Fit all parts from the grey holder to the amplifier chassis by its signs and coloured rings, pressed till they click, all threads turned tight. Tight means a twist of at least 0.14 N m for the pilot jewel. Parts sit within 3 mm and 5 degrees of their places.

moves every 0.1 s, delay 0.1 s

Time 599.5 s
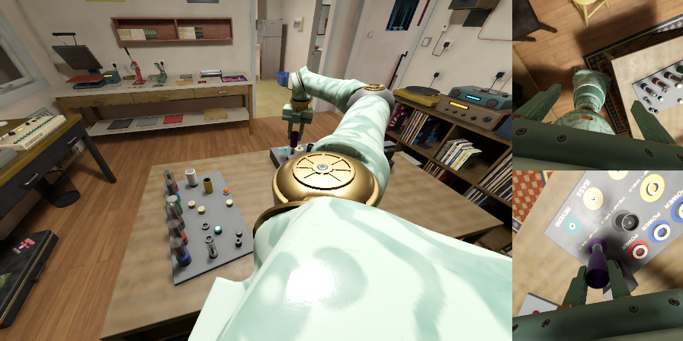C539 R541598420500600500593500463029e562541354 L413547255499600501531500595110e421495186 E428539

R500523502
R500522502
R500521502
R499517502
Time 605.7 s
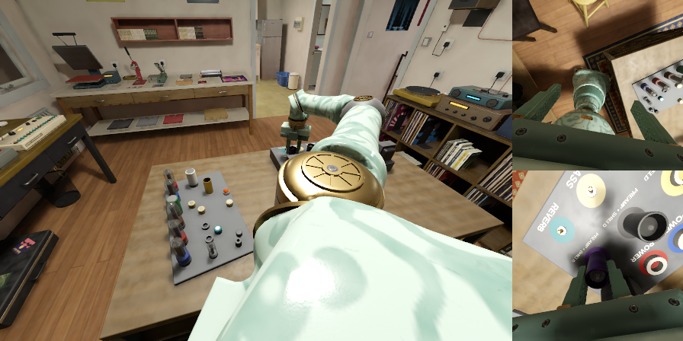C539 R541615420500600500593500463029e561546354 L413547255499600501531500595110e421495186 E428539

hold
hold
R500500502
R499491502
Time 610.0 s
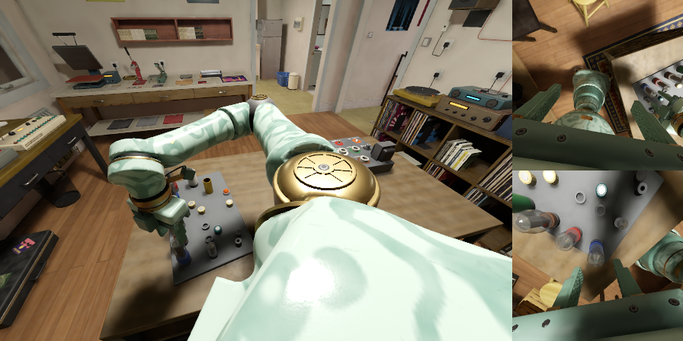C539 R451604314500600500593500462047e503549365 L413547255499600500531500595110e421495186 E428539

hold
hold
R499509502
R498519503
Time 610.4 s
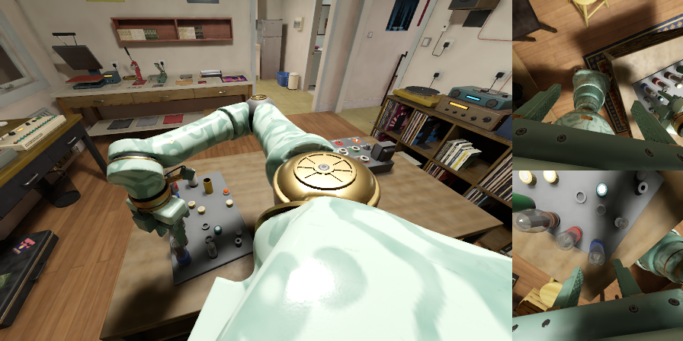C539 R450605314500600500593500462047e503550365 L413547255499600501531500595110e421495186 E428539

R498526503
R499528502
R500526501
R499521501
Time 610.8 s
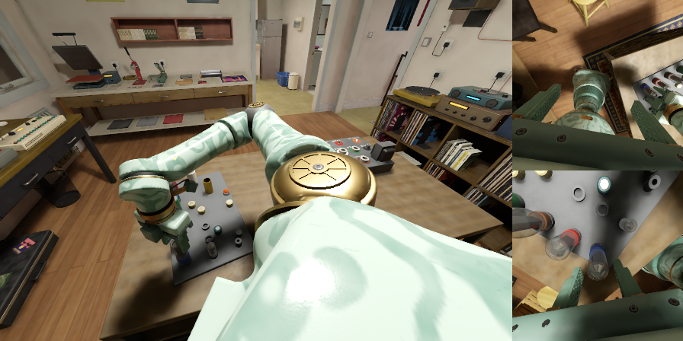C539 R450617314500600500593500462047e503555364 L413547255499600500531500595110e421495186 E428539

R499512502
R500505502
R500502502
hold
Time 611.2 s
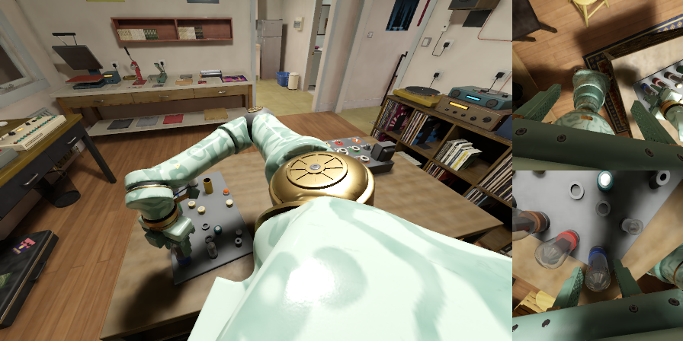C539 R450620314500600500593500462047e503556364 L413547255499600500531500595110e421495186 E428539

R499501501500500500460
R499501501500500500460
R499501501500500500460
R499501502500500500490
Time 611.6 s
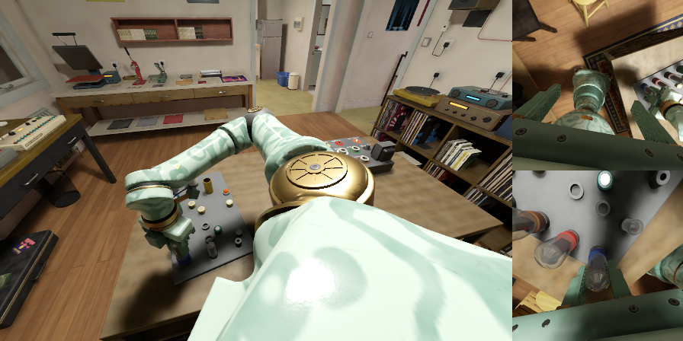C539 R450620314500600500593500462031e502556364 L413547255499600500531500595110e421495186 E428539

R499501502500500500490
R499501502500500500490
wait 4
R500490501
R500477502
R501464504
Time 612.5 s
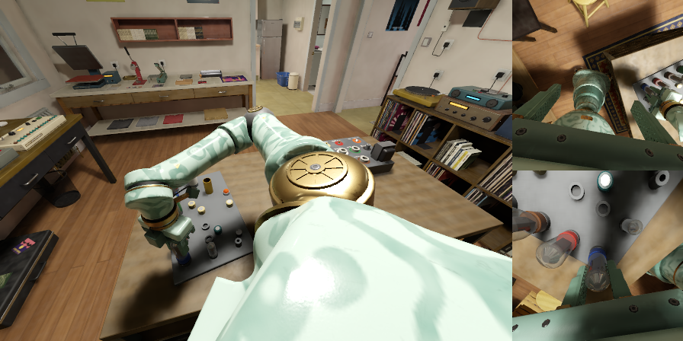C539 R450616314499600500593501462031e503554364 L413547255499600500531500595110e421495186 E428539

R502454506
R506452512e509475504
R510454520
R516464530
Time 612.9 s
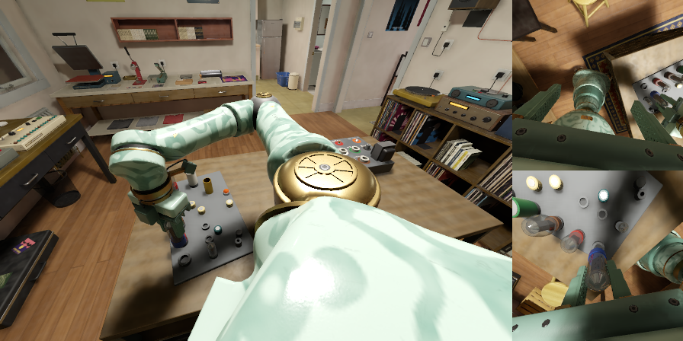C539 R452599317499600500593501462031e506546366 L413547255499600501531500595110e421495186 E428539

R521475539
R525487545
R527496547
R529500548
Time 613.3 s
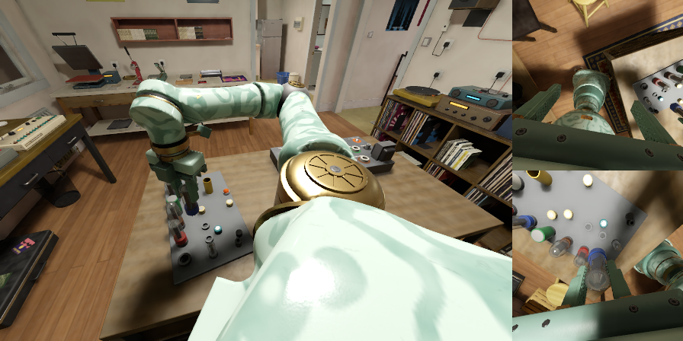C539 R463586334499600500593501462031e530542366 L413547255499600501531500595110e421495186 E428539

R529500548
R530500547
R531501546
R532501546
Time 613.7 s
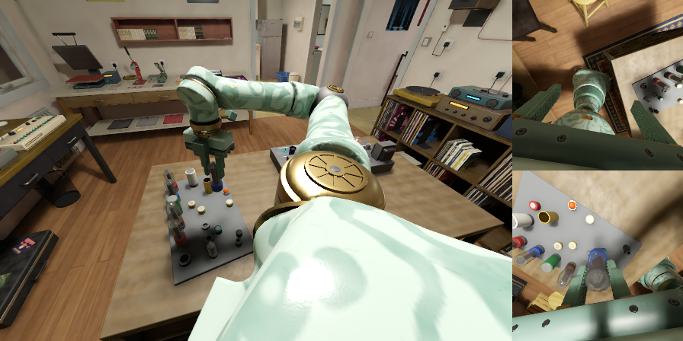C539 R476585354499600500593501462031e549543361 L413547255499600501531500595110e421495186 E428539

R533500545e530502486
R534500545
R534500544
R536500542
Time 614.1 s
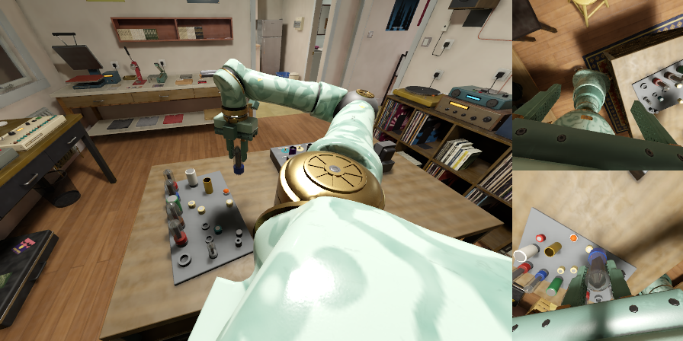C539 R489585370499600500593501462031e558544356 L413547255499600501531500595110e421495186 E428539

R537500542
R538501541500499499500e517497488
R540501539e513497490
R541501538e514495489
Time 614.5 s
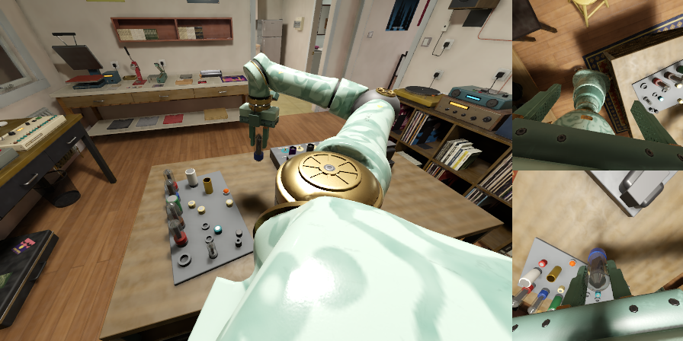C539 R506584387499600499593500463031e565542351 L413547255499600501531500595110e421495186 E428539

R543501536e512494490
R545501533e511493490
R546501531e509494492
R547502529e508495493
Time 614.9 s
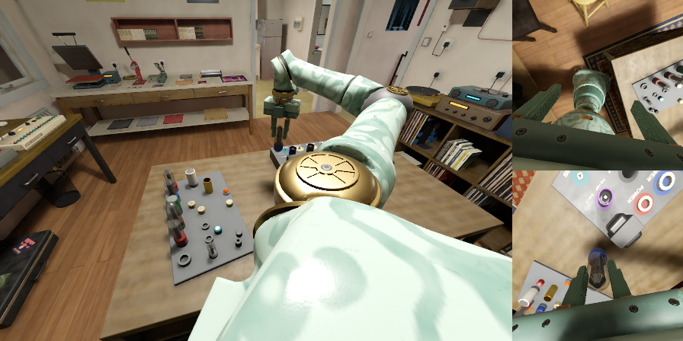C539 R525584402499600499593500463031e569540348 L413547255499600501531500595110e421495186 E428539

R550503525
R552504521
R552504517
R553505513
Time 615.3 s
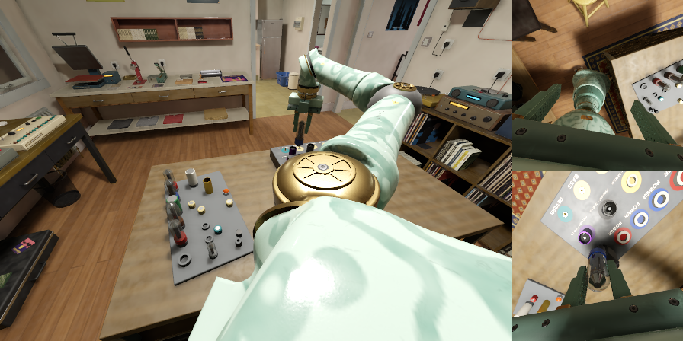C539 R549584412499600499593501463031e571537346 L413547255499600501531500595110e421495186 E428539

R554506509e510500491
R554508503
R553511498500499499500
R550514495
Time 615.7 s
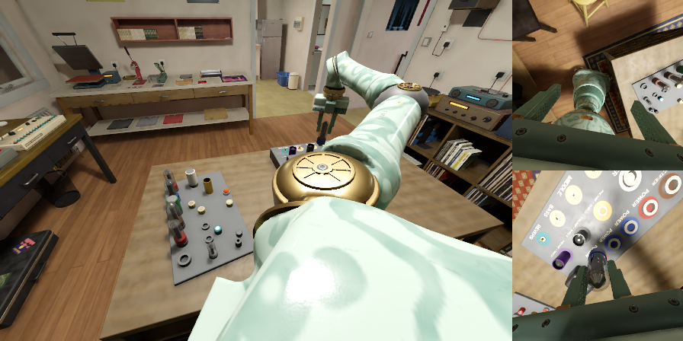C539 R573587414499600500593501463031e573538344 L413547255499600501531500595110e421495186 E428539

R544518493
R530520494
R516520497
R506514500500500500500
